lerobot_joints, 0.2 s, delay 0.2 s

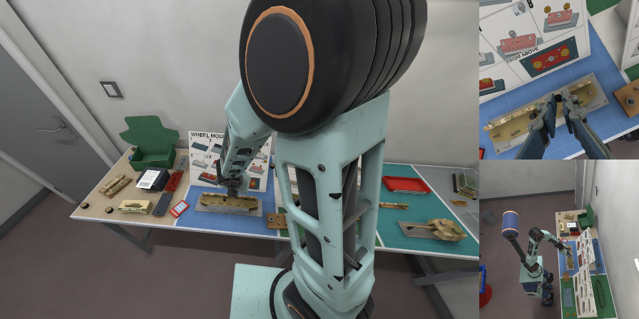R joints -43 19 -4 137 113 -19 -68, 393 178 152, 40 -9 -91, -18 -98 1, 12. Torso joints 409. Base. Head 6 46. Camera 0 143 747, 69 7 -72, 10 -100 0
{"j1.pos": -42.8, "j2.pos": 19.0, "j3.pos": -4.2, "j4.pos": 137.4, "j5.pos": 113.5, "j6.pos": -19.1, "j7.pos": -67.8, "grip.pos": 8, "t1.pos": 409.0, "forward.pos": 0.0, "left.pos": 0.0, "turn_left.pos": 0.0, "pan.pos": 5.7, "tilt.pos": 45.9}

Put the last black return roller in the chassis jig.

{"j1.pos": -49.7, "j2.pos": 28.6, "j3.pos": -7.9, "j4.pos": 137.3, "j5.pos": 74.9, "j6.pos": -14.0, "j7.pos": -33.7, "grip.pos": 0, "t1.pos": 409.1, "forward.pos": 0.1, "left.pos": -0.2, "turn_left.pos": 0.0, "pan.pos": 5.7, "tilt.pos": 45.8}
